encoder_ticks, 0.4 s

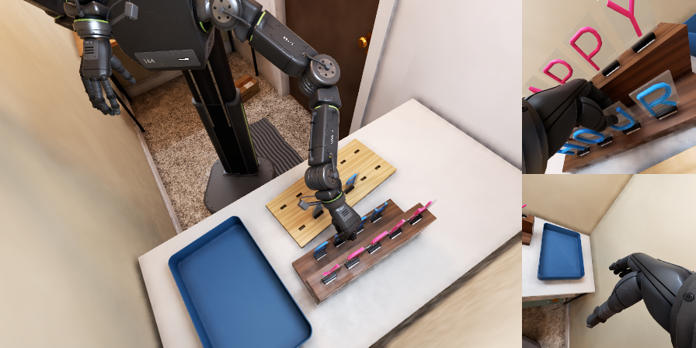R joints 147 16 -109 121 101 -69 100, 385 23 517, 0 0 -100, 100 0 0, 81, tips 13 -10 103, 18 89 104, 3 90 105, -11 90 102, -24 88 86. L joints 22 57 -36 71 21 -47 71, 533 544 110, 11 5 -99, -70 -71 -12, 1, tips 11 -31 104, 21 -43 106, 6 -46 105, -8 -36 47, -19 -36 42. Torso joints 876. Base. Camera 796 439 865, -51 -18 -84, -12 98 -14
3726,2225,807,3424,3197,1264,3187,81,13,-10,103,18,89,104,3,90,105,-11,90,102,-24,88,86,2300,2695,1641,2861,2285,1517,2853,1,11,-31,104,21,-43,106,6,-46,105,-8,-36,47,-19,-36,42,876,0,0,2048

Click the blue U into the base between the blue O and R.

3727,2225,808,3425,3197,1264,3188,81,13,-10,103,18,89,104,3,90,105,-11,90,102,-24,88,86,2233,2794,1676,3045,2312,1427,2915,21,12,-20,104,20,-59,105,5,-59,105,-8,-35,50,-19,-35,45,876,0,0,2048
